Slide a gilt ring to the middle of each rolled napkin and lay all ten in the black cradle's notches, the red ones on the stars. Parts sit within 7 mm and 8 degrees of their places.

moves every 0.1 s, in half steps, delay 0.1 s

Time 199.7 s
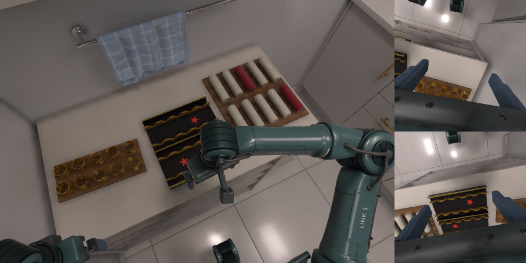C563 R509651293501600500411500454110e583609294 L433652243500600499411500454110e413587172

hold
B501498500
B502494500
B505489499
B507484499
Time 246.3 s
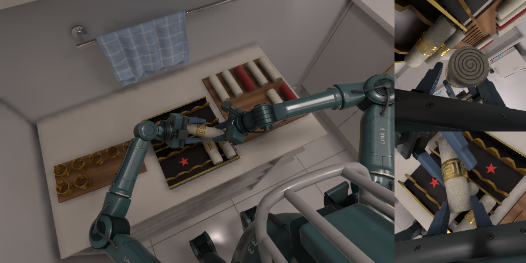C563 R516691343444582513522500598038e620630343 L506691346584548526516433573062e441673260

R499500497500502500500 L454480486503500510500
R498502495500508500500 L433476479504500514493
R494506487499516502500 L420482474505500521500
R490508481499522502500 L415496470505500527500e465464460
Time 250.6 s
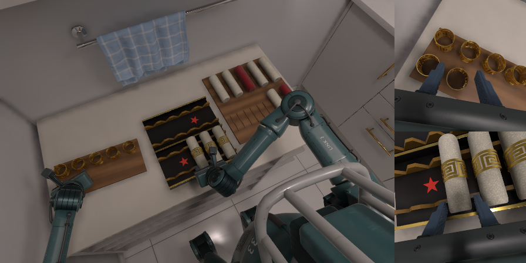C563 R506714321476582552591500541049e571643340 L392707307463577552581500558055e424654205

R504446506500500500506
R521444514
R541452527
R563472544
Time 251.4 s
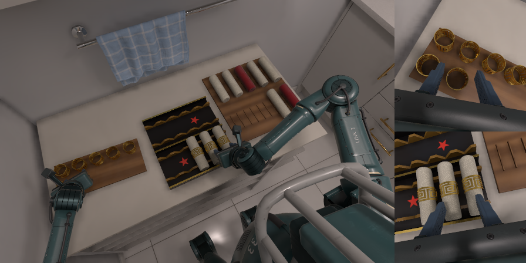C563 R526701335476582552591500542055e596633345 L392707307463577552582500558055e424654205

R588502563e628500486
R588502563e626502474
R589502561e623510463
R589500561e620510453
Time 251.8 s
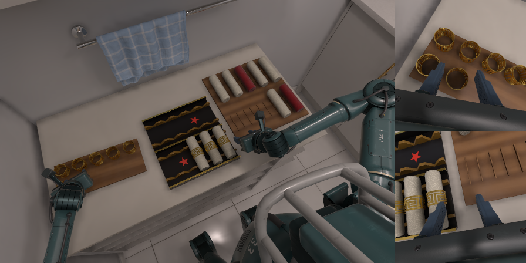C563 R546702348476582552591500542055e624634342 L392707307463577552582500558055e424654205

R589502559e613510444
R589502559
R591502560
R592502558502500501500
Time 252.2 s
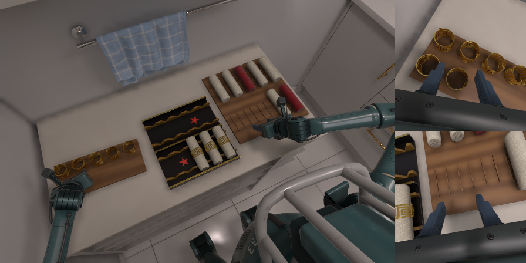C563 R565702361476582552591500542055e648637331 L392707307463577552582500558055e424654205

R592502558
R589502559
R591502562
R591502562501500498500
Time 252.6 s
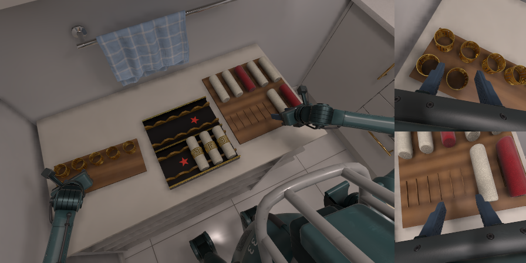C563 R585703374475582552591501542055e664643315 L392707307463577552582500558055e424654205

R589504559
R584506555
R574510549
R553508536503502499500
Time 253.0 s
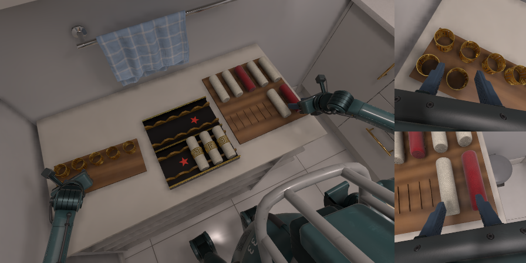C563 R604704386476582551591501542055e670646306 L392707307463577552582500558055e424654205

R532506522
R516504510
hold
hold
